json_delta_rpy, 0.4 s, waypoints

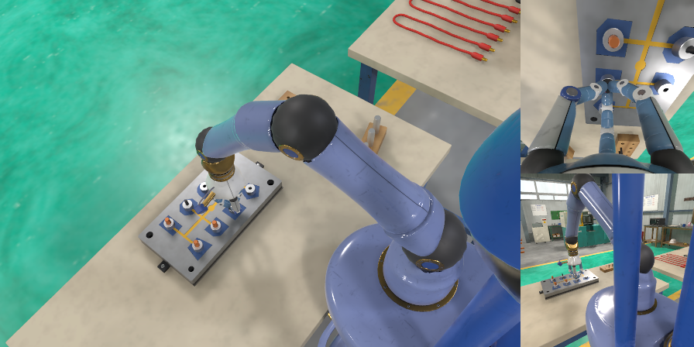R 509 89 919, 0 -1 -100, 91 -41 0, 2, tips 0 -8 146, 8 5 146, -9 5 147. Base. Camera -5 428 1965, 41 -36 -84, -76 -64 -10

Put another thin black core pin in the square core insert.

{"arm": {"position": {"x": 0.2, "y": 0.2, "z": 0.1}, "grip": 0.04, "thumb": {"thumb_x": 0.0, "thumb_y": -2.2, "thumb_z": 0.4}, "index": {"index_x": 1.1, "index_y": 0.4, "index_z": 0.1}, "middle": {"middle_x": -1.1, "middle_y": 0.4, "middle_z": 0.0}}}
